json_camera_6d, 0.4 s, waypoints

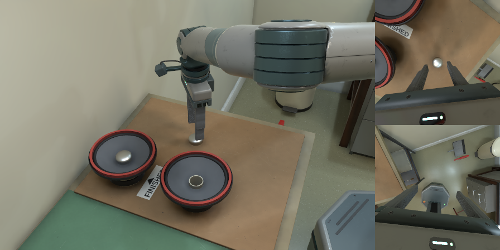R 404 -450 1082, 3 76 65, 74 -45 49, 128. L 23 6 1015, 2 75 66, -25 -63 73, 62. Base. Camera 729, -2 -76 -65
{"right": {"position": [0.404, -0.450, 1.082], "rotation": [-0.667, -0.474, 0.574, 0.744, -0.451, 0.492], "gripper": 0.128}, "left": {"position": [0.023, 0.006, 1.015], "rotation": [-0.968, 0.182, -0.176, -0.252, -0.630, 0.734], "gripper": 0.062}, "base": [0.000, 0.000, 0.000]}

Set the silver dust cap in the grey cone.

{"right": {"position": [0.404, -0.450, 1.082], "rotation": [-0.667, -0.475, 0.574, 0.744, -0.450, 0.493], "gripper": 0.128}, "left": {"position": [0.024, 0.022, 1.030], "rotation": [-0.967, 0.184, -0.176, -0.253, -0.624, 0.739], "gripper": 0.062}, "base": [0.000, 0.000, -0.001]}
